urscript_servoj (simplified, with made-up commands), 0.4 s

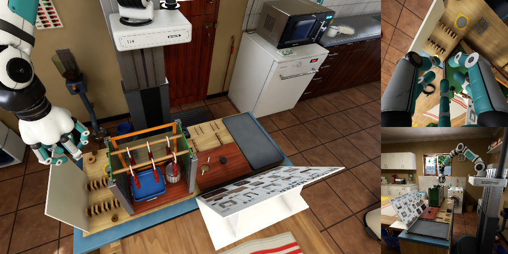R joints 29 40 89 -1 52 -100, 577 -292 328, -2 0 -100, 31 95 -1, 35, tips 0 -26 147, 24 -8 147, 15 21 147, -15 21 146, -24 -8 147. Torso joints 987. Base. Camera 940 -98 757, -60 25 -76, 35 94 4
servoj([0.5107, 0.6897, 1.5523, -0.0141, 0.9123, -1.7532])
rq_move(198)
set_thumb([0.000, -0.026, 0.147])
set_index([0.024, -0.008, 0.147])
set_middle([0.015, 0.021, 0.147])
set_ring([-0.015, 0.021, 0.146])
set_little([-0.024, -0.008, 0.147])
set_torso([0.987])
set_base([0.000, 0.000, 0.0000])

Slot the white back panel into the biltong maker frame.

servoj([0.5474, 0.7363, 1.4684, -0.0113, 0.9393, -2.3470])
set_thumb([0.000, -0.025, 0.147])
set_index([0.025, -0.008, 0.146])
set_middle([0.016, 0.021, 0.147])
set_base([0.000, 0.000, -0.0001])
